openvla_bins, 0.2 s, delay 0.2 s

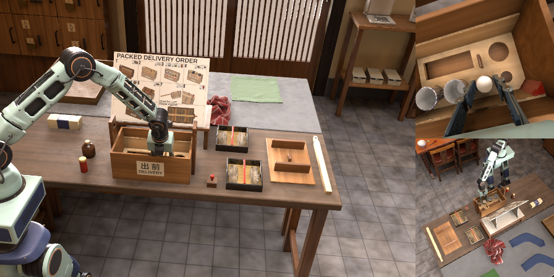R -185 103 1698, -3 61 79, 100 8 -2, 48. Base. Camera 1931, 5 -82 -58

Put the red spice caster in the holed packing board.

129 112 118 128 128 128 90 128 128 128
